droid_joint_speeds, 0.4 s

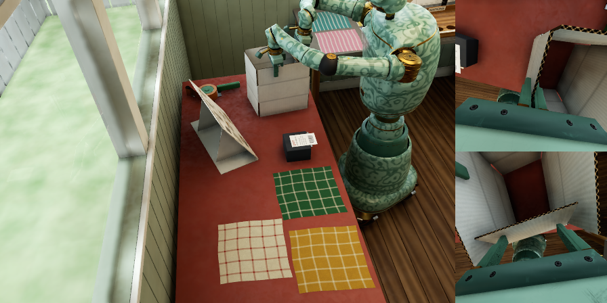R joints 106 34 -80 114 130 -118 112, 460 -112 263, 20 3 -98, 13 -99 -1, 100. L joints 106 1 -83 53 133 -121 101, 586 8 253, 1 -3 -100, 14 -99 3, 3. Torso joints 294. Base. Camera 744 1640 1353, 6 -72 -70, -99 3 -11

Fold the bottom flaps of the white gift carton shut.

[0.00, 0.01, 0.01, 0.02, 0.02, 0.01, -0.02, 0.09, 0.00, 0.00, 0.00, 0.00, 0.01, 0.00, 0.01, 1.00, 0.000, 0.000, 0.000, 0.000]
